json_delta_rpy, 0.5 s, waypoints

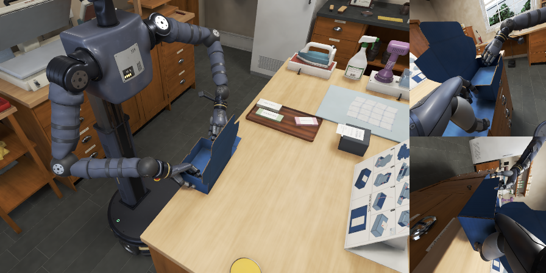R 465 -115 903, 69 4 -73, -5 100 1, 3, tips 9 40 121, 19 58 124, 4 59 124, -12 59 121, -28 59 109. L 391 150 923, -9 -42 -91, -62 73 -28, 41, tips 15 -8 124, 15 -84 125, 6 -44 75, -10 -40 66, -22 -39 59. Base. Camera 870 -669 1799, -39 62 -68, 85 52 -1

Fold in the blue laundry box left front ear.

{"right": {"position": {"x": -0.3, "y": -1.2, "z": -14.7}, "rotation": {"roll": -0.5, "pitch": 1.2, "yaw": 0.2}, "grip": 0.00, "thumb": {"thumb_x": 11.0, "thumb_y": 29.0, "thumb_z": -14.8}, "index": {"index_x": 0.3, "index_y": -17.1, "index_z": -7.4}, "middle": {"middle_x": 0.4, "middle_y": -7.9, "middle_z": -3.1}, "ring": {"ring_x": 0.4, "ring_y": -3.1, "ring_z": -0.4}, "little": {"little_x": 0.2, "little_y": -1.3, "little_z": -1.0}}, "left": {"position": {"x": -18.9, "y": -58.4, "z": -0.1}, "rotation": {"roll": 0.1, "pitch": 0.0, "yaw": 0.1}, "grip": 0.44, "thumb": {"thumb_x": -0.1, "thumb_y": 0.0, "thumb_z": 0.0}, "index": {"index_x": -0.5, "index_y": -2.6, "index_z": 0.1}, "middle": {"middle_x": 0.0, "middle_y": 0.0, "middle_z": 0.1}, "ring": {"ring_x": 0.0, "ring_y": 0.1, "ring_z": 0.0}, "little": {"little_x": 0.2, "little_y": 0.0, "little_z": 0.0}}, "base": {"forward": 0.1, "left": 0.0, "turn_left": 0.0}}
